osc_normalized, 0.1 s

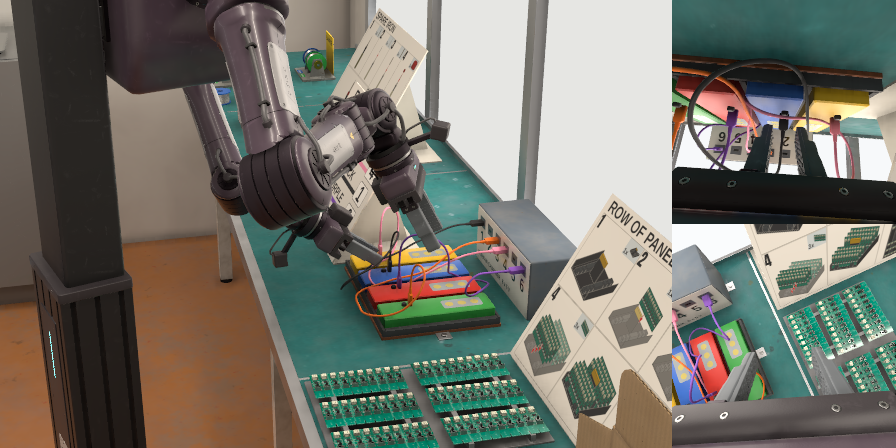R 360 -255 216, 38 -28 -88, -60 -80 0, 60. L 402 -10 68, 78 -23 -58, 29 96 0, 24. Base. Camera -511 -1534 917, 44 80 -41, 87 -49 -1

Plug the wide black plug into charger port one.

[0.000, 0.000, 0.000, 0.000, 0.000, 0.000, -0.09, -0.073, 0.034, 0.082, 0.011, 0.038, -0.001, -0.09, 0.000, 0.000, 0.000]
